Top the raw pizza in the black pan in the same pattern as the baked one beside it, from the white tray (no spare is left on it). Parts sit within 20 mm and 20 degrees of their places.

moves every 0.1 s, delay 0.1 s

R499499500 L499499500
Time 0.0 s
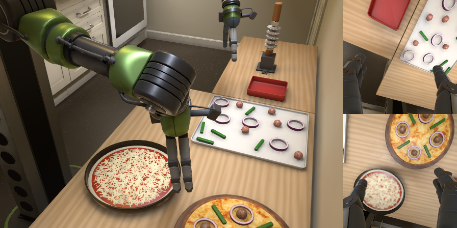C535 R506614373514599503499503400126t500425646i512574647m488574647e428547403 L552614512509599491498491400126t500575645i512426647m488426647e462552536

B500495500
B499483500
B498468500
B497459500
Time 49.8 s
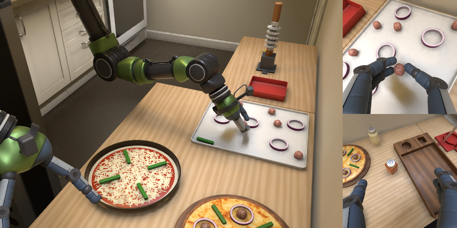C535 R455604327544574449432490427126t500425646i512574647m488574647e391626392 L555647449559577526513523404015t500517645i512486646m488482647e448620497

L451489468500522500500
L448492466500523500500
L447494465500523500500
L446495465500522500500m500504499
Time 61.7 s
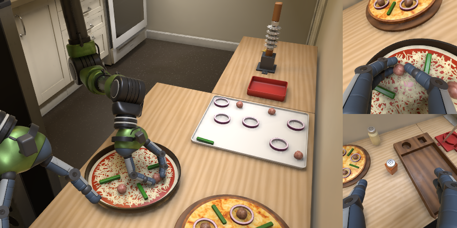C535 R455604327544574449432490427126t500425646i512574647m488574647e391626393 L491652398557572461426525437017t500518645i512486646m488481647e426627501

L500490501t500505500i500495500m500496500
L501483502i500494500
L507479511t500505501i500492501m500496500
L515479522501499500500
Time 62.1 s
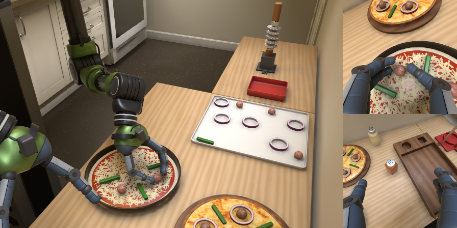C535 R455604327544574449432490427126t500425646i512574647m488574647e391626393 L491649398557572461426525437026t500523645i512481646m488478647e426627501

L525482535501498501500t500503500
L533486544501497501500i500498500
L538491550501496501500
L540494552501496501500i500499500
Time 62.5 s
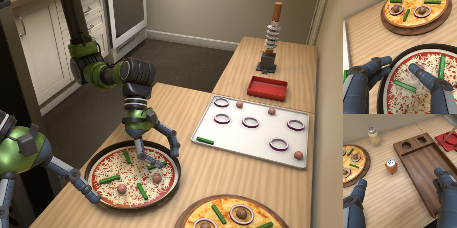C535 R455604327544574449432490427126t500425646i512574647m488574647e391626393 L500643410557573463427524436033t500526645i512476646m488475647e428627504

L540496553501496501500
L539498554501497501500
L539499554501497501500
L540500554501497501500
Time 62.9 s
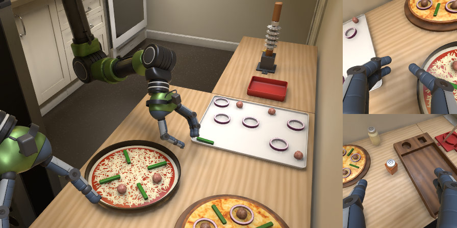C535 R455604327544574449432490427126t500425646i512574647m488574647e391626392 L515642429558574466429524433034t500526645i512475646m488475647e430627507

L540501553501496501500
L540501553
L540502553501497501500
L540503554501497501500
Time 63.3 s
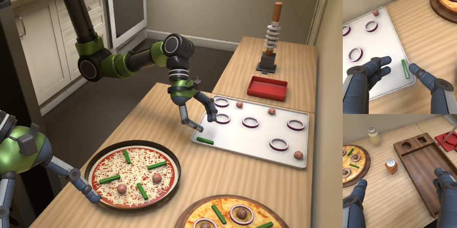C535 R455604327544574449432490427126t500425646i512574647m488574647e391626392 L529642447558575468432523431034t500526645i512475646m488475647e436626510

L540504554501497501500
L540505554501497500500
L540505553500497500500
L540506552
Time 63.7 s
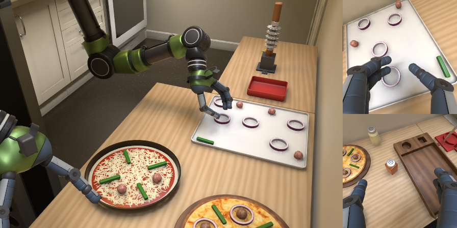C535 R455604327544574449432490427126t500425646i512574647m488574647e391626392 L544644466558576470433523429034t500526645i512475646m488475647e444624513

L538506550501498501500
L534506546501498501500
L527505538
L520504528
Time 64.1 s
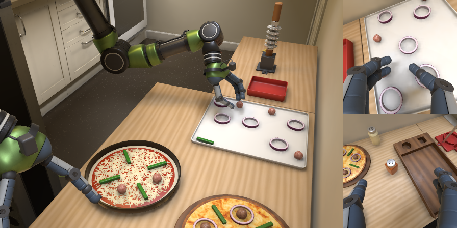C535 R455604327544574449432490427126t500425646i512574647m488574647e391626392 L558646484558577472435522428034t500526645i512475646m488475647e454620517

L511502516
hold
hold
hold
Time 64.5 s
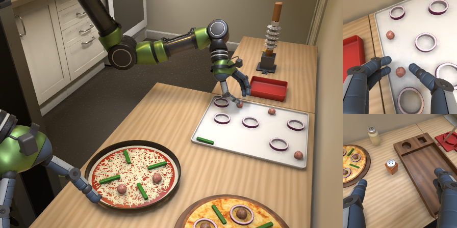C535 R455604327544574449432490427126t500425646i512574647m488574647e391626393 L562647489558577472435523427034t500526645i512475646m488475647e456619518

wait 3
L499499500
hold
hold
L499506502
L499512504
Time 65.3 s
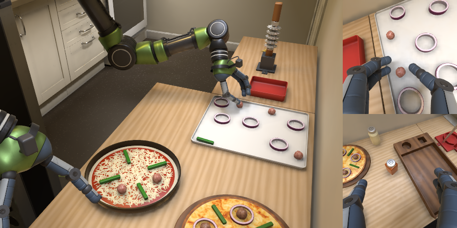C535 R455604327544574449432490427126t500425646i512574647m488574647e391626393 L562648489558577472435523427034t500526645i512475646m488475647e456619518

L498516504
L498514503
L499511502
L499507501t500496500i500504500m500505500
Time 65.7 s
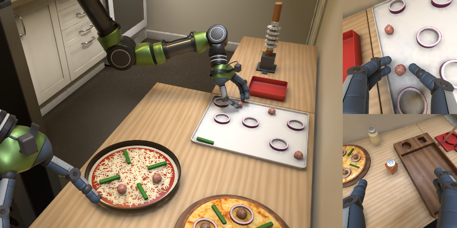C535 R455604327544574449432490427126t500425646i512574647m488574647e391626392 L561653490558577472435523427034t500526645i512475646m488475647e455620518

L499505500t500490500i500505500m500506500
L499503500t500493500m500506500
Lt500495500i500505500m500506500
Lt500497500i500505500m500505500
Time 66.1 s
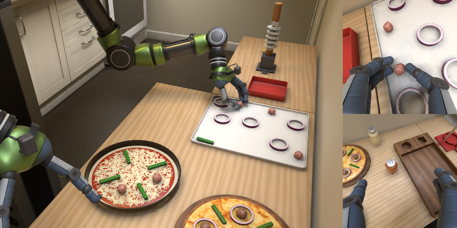C535 R455604327544574449432490427126t500425646i512574647m488574647e391626392 L561654490558577472435523427019t500518645i512481646m488482647e455620518

Lt500496500i500505500m500503499
Lt500501500i500505500m500501499
Lt500499500i500501500m500503499
Lt500496498i500501499m500506498
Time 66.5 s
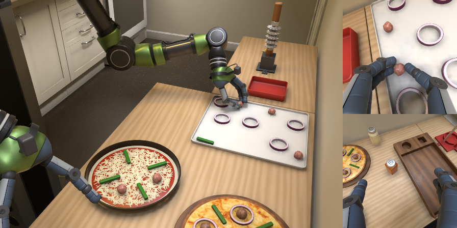C535 R455604327544574449432490427126t500425646i512574647m488574647e391626393 L561654490558577472435523427016t500517645i512486646m488482647e455620518

L500499501i500501499
L500493501
L498485499t500497499m500505499
L492478493t500498500i500499500
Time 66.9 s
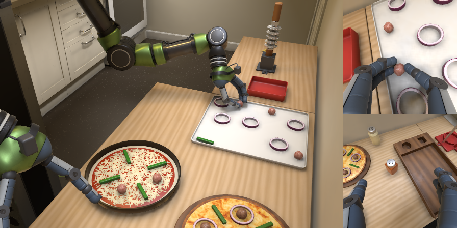C535 R455604327544574449432490427126t500425646i512574647m488574647e391626393 L562653490558577472435523427015t500516645i512486646m488483647e455620518

L483476486
L472479476
L463482468m500504499
L456487462
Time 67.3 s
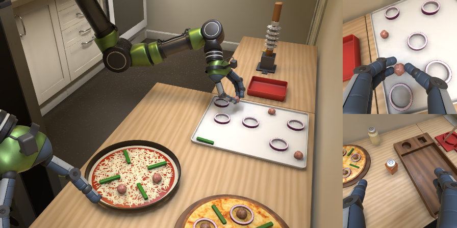C535 R455604327544574449432490427126t500425646i512574647m488574647e391626393 L553645483558577473435523427016t500517645i512485646m488483647e449622516

L454490460
L453493460
L453495460
L452497460
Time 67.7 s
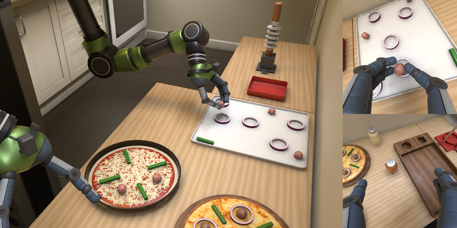C535 R455604327544574449432490427126t500425646i512574647m488574647e391626393 L537642468558577473435523427015t500517645i512485646m488483647e437626513

L452497459
L452498459
L453499459
L453501459
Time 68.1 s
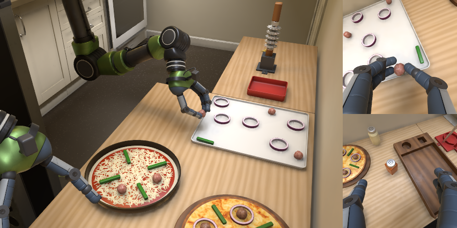C535 R455604327544574449432490427126t500425646i512574647m488574647e391626392 L520642453558577473436523427015t500517645i512485646m488483647e426628513

L453501460
L453502460
L453503460
L452504459
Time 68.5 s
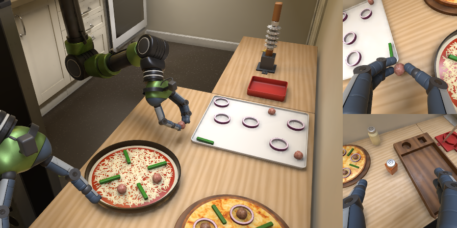C535 R455604327544574449432490427126t500425646i512574647m488574647e391626392 L503643439558577473436523427015t500517645i512485646m488483647e419629515

L453504460
L455505462
L459506465
L467506472
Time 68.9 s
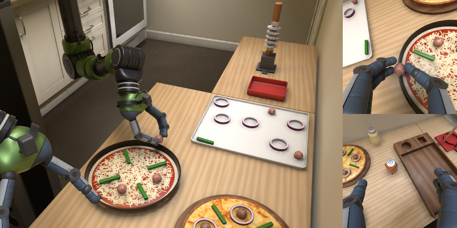C535 R455604327544574449432490427126t500425646i512574647m488574647e391626392 L488644424558577473436523427016t500517645i512485646m488483647e417629516

L475505480
L485502489
hold
hold
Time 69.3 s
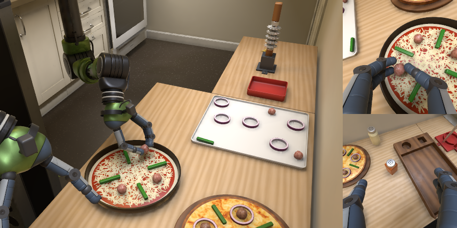C535 R455604327544574449432490427126t500425646i512574647m488574647e391626392 L481646419558577473435523427016t500517645i512485646m488483647e416629515

hold
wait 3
L500500502
hold
hold
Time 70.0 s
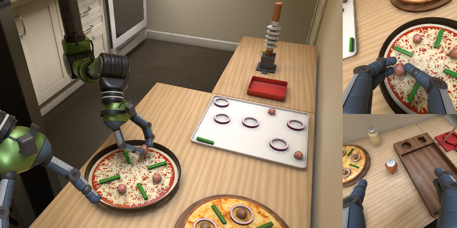C535 R455604327544574449432490427126t500425646i512574647m488574647e391626392 L481646419558577472435523427016t500517645i512485646m488483647e416629515

L500499501
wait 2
L499506502
L499512502
L499516502
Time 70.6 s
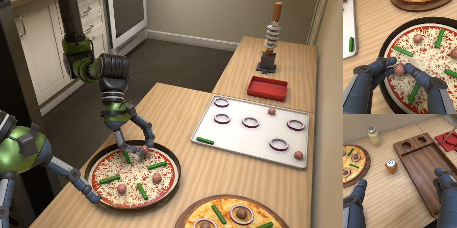C535 R455604327544574449432490427126t500425646i512574647m488574647e391626392 L481648419558577473435523427016t500517645i512485646m488483647e416629516

L500514502
L500511502
L500507501m500503499
L499503501t500499500m500501500
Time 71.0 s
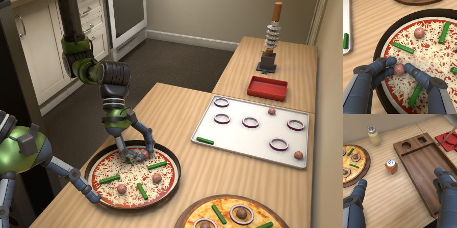C535 R455604327544574449432490427126t500425646i512574647m488574647e391626392 L481652419558577473435523427016t500517645i512485646m488483647e415629517

L499499501t500501500i500499500m500499500
L499497501t500502500i500497500m500498500
L499495501t500504500i500496500m500497500
L500490501t500505500i500495500m500496500
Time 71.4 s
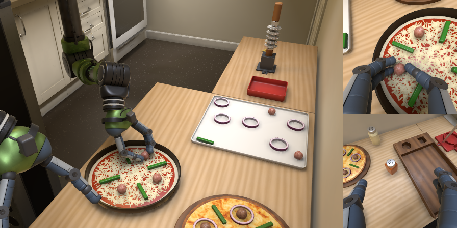C535 R455604327544574449432490427126t500425646i512574647m488574647e391626392 L481652419558577472435523427020t500519646i512483646m488481647e415629517

L501484502
L510480507500501499500t500505500i500494501m500495499
L521480513500502499500t500504500
L535483521499504499500i500496501
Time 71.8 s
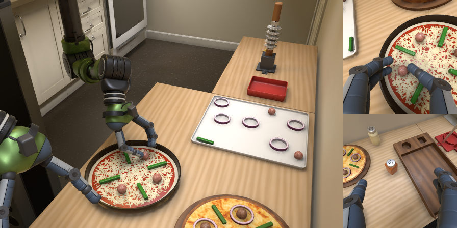C535 R455604327544574449432490427126t500425646i512574647m488574647e391626392 L484646421558576472435523428031t500525646i512477646m488476647e416629516

L545486527499505499500m500499500
L551490531499505499500
L554493532500505499500i500499500
L555496533500505499500
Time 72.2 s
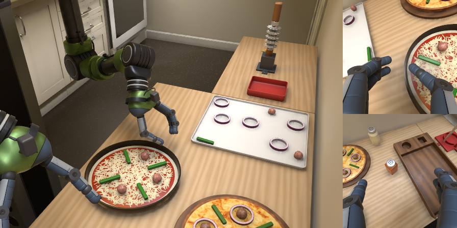C535 R455604327544574449432490427126t500425646i512574647m488574647e391626392 L504642432556576467430523433034t500526646i512475647m488475647e421629513

L555497533500505498500
L555498533499504498500
L555499533499504499500
L555500533500504499500
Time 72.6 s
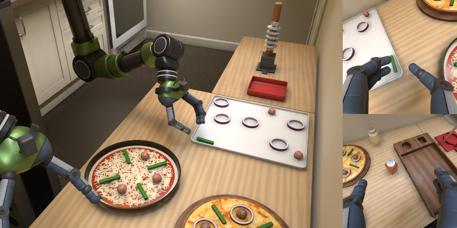C535 R455604327544574449432490427126t500425646i512574647m488574647e391626392 L524641444555574463426523437034t500526646i512475647m488475647e431627510

L555501533500504499500
L555501532500504499500
L555502532499504499500
L555502532499504499500
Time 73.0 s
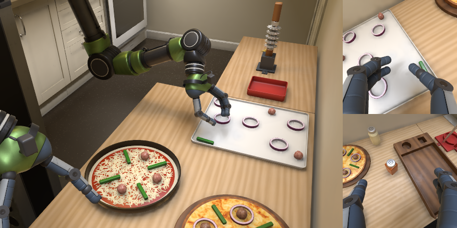C535 R455604327544574449432490427126t500425646i512574647m488574647e391626392 L541642453554574460423524440034t500526646i512475647m488475647e446623509

L555503533500504499500
L555504533500504499500
L555504533500503499500
L555505532500503499500
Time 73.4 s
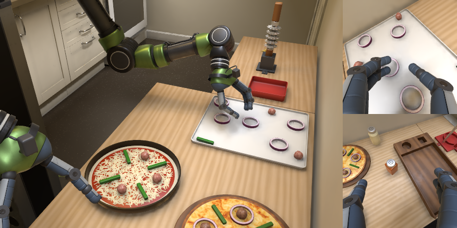C535 R455604327544574449432490427126t500425646i512574647m488574647e391626393 L562644465553573456420524444034t500526646i512475647m488475647e462616511

L554505532500502499500
L551505531500502499500
L547505529500502499500
L537505523
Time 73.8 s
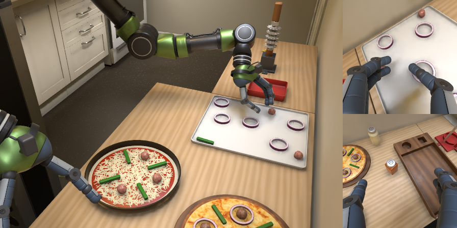C535 R455604327544574449432490427126t500425646i512574647m488574647e391626393 L581646475552572454419524447034t500526646i512475647m488475647e479603515

L527504516
L514502509
L506500504
hold
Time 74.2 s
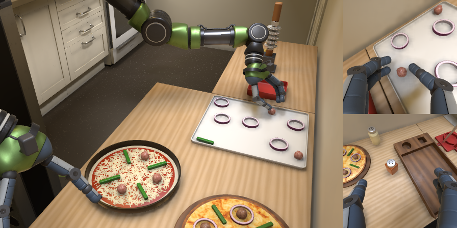C535 R455604327544574449432490427126t500425646i512574647m488574647e391626393 L588647480552572454419524447034t500526646i512475647m488475647e487595517

hold
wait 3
L498499500
hold
hold
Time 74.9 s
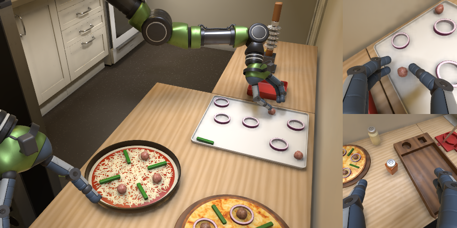C535 R455604327544574449432490427126t500425646i512574647m488574647e391626393 L588647480552572454419525447034t500526646i512475647m488475647e487595517

hold
L498505500
L498511501
L498515501
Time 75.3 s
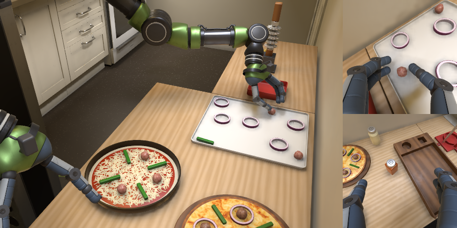C535 R455604327544574449432490427126t500425646i512574647m488574647e391626393 L588649480552572454419525447034t500526646i512475647m488475647e487595516

L498514502
L499510501
L499507501t500495500i500505500m500504500
L499504500m500510500
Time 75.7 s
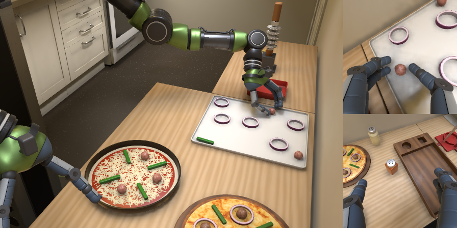C535 R455604327544574449432490427126t500425646i512574647m488574647e391626393 L588654480552572454419525447030t500524646i512477647m488477647e488594517

L499503500t500495500i500505500m500505500
Lt500495500i500506500m500505500
Lt500495500i500505500m500504500
Lt500497499i500502499m500503499
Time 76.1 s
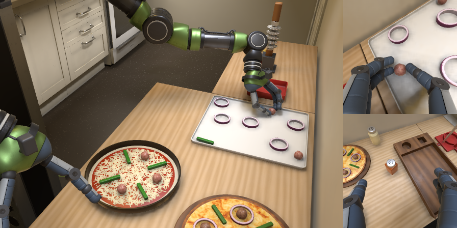C535 R455604327544574449432490427126t500425646i512574647m488574647e391626393 L588654480552572454419525447019t500518646i512483647m488482647e488594517

L499500501t500496499i500503499m500505499
Lt500496499i500503499m500506499
L498498501t500497499i500502500m500504499
L498492500m500504499
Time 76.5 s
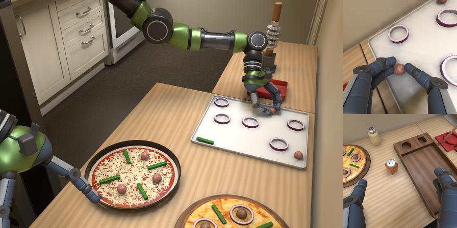C535 R455604327544574449432490427126t500425646i512574647m488574647e391626393 L588654480552572454419525447016t500517645i512485646m488483647e488594517

L497485499
L490479494
L478477489500501500500
L464480481
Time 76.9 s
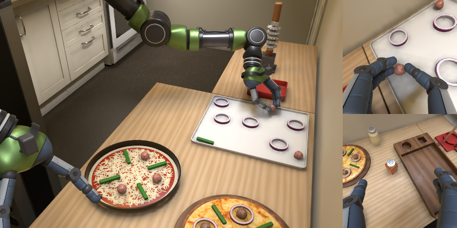C535 R455604327544574449432490427126t500425646i512574647m488574647e391626393 L583648478552572454419525447015t500517645i512486646m488483647e484599516

L453484475
L446488471499501500500
L443490470
L443492470m500505498
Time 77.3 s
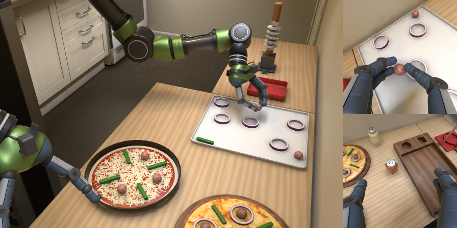C535 R455604327544574449432490427126t500425646i512574647m488574647e391626393 L567644469551572454418525448015t500517645i512486646m488483647e468612513

L443494469500501500500t500497499m500506498
L443496469500502500500i500501499
L442497469
L442497470
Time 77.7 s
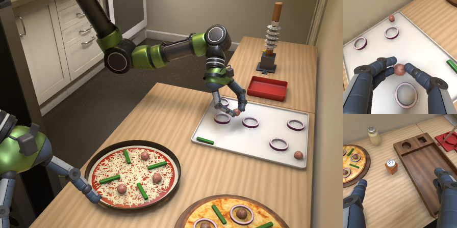C535 R455604327544574449432490427126t500425646i512574647m488574647e391626392 L547642458551572453418525449015t500517645i512486645m488483647e452621510

L442497470499501500500
L443498470m500505499
L443499470
L443500470500501500500t500498500i500499501
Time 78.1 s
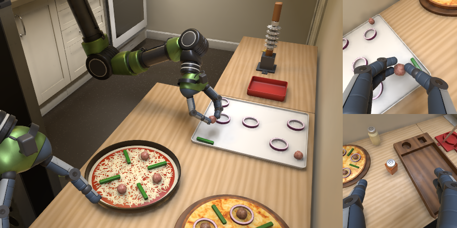C535 R455604327544574449432490427126t500425646i512574647m488574647e391626392 L524642445551572453417525449015t500517645i512487645m488483647e436626510

L443500469
L443501470
L443501470499501500500t500497499m500504498
L442501470
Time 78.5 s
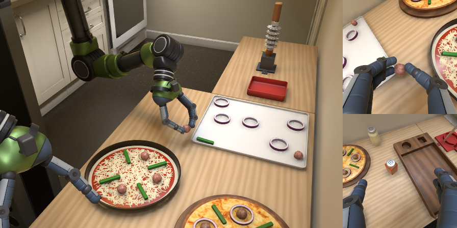C535 R455604327544574449432490427126t500425646i512574647m488574647e391626392 L506642435551572453417525450016t500518646i512486646m488484647e424628513

L442502470499502500500
L443502470
L443503470
L443503470
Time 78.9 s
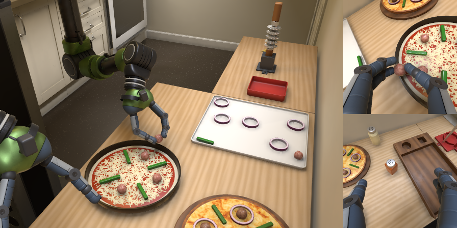C535 R455604327544574449432490427126t500425646i512574647m488574647e391626392 L486643424550572452417525451016t500517645i512486646m488484647e416629517

L443504470
L445505472
L450505474
L459504479
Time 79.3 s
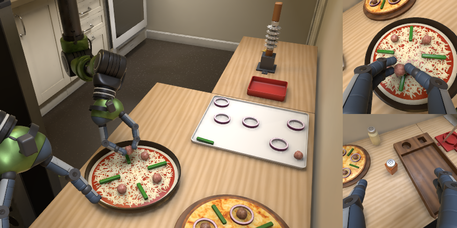C535 R455604327544574449432490427126t500425646i512574647m488574647e391626392 L466645414550572452417525451016t500517645i512486646m488484647e413629520

L470503485
L483502492
hold
L498499500
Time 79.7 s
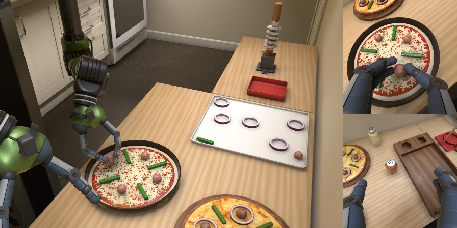C535 R455604327544574449432490427126t500425646i512574647m488574647e391626392 L459646409550572452417525451016t500517645i512486646m488484647e414629521

hold
L499499501500501500500
hold
hold
L500506502
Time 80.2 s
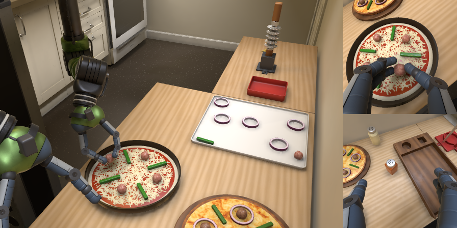C535 R455604327544574449432490427126t500425646i512574647m488574647e391626392 L459646409549572451416525452016t500517645i512486646m488484647e414629520

L500512502
L500516502
L499515502
L499511501
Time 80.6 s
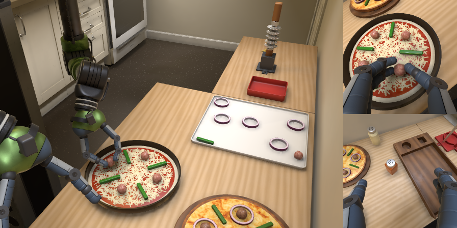C535 R455604327544574449432490427126t500425646i512574647m488574647e391626392 L459651410549572451416525452016t500517645i512486646m488484647e413629522

L499507501t500498499m500503499
Lt500499500m500501500
L499499501t500501500i500499500m500499500
L499497501t500502500i500497500m500498500
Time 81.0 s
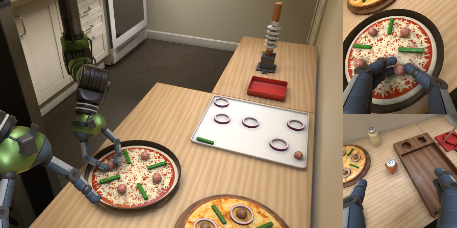C535 R455604327544574449432490427126t500425646i512574647m488574647e391626392 L459652410549572451416525452017t500518646i512486646m488483647e413629522

L500495501t500504500i500496500m500497500
L500490501t500505500i500495500m500496500
L501484502t500503500i500495500
L510480507499498500500t500510500i500488501m500489500
